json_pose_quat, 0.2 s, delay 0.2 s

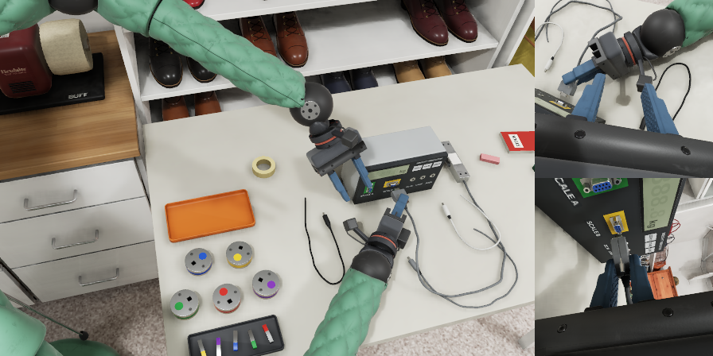R 840 -595 66, 100 9 0, 0 1 100, 15. L 731 -508 174, -8 -66 -74, -83 46 -32, 45. Camera 139 -671 946, 52 34 -79, 56 -83 1
{"right": {"position": [0.840, -0.595, 0.066], "rotation": [0.477, 0.476, 0.525, 0.520], "gripper": 0.015}, "left": {"position": [0.731, -0.508, 0.174], "rotation": [0.203, 0.427, -0.830, 0.296], "gripper": 0.045}}

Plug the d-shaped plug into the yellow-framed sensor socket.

{"right": {"position": [0.845, -0.587, 0.066], "rotation": [0.479, 0.478, 0.520, 0.521], "gripper": 0.000}, "left": {"rotation": [0.202, 0.427, -0.830, 0.296]}}
